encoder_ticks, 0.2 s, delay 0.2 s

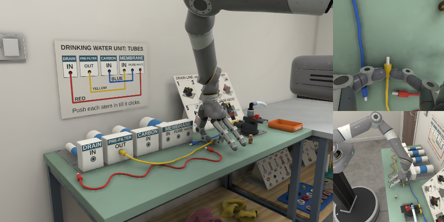R joints -48 78 -52 95 -91 -60 -40, 599 76 10, -4 -7 -100, -93 -35 6, 6, tips 0 -17 156, 30 126 156, 0 12 159, -30 127 154. Torso joints 877. Camera -271 606 356, 92 -34 -21, -35 -94 -1
1503,2933,1454,3129,1008,1364,1596,6,0,-17,156,30,126,156,0,12,159,-30,127,154,877

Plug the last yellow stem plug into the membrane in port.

1451,2868,1417,3205,977,1356,1623,0,0,-1,147,30,125,156,0,-15,142,-30,127,155,877
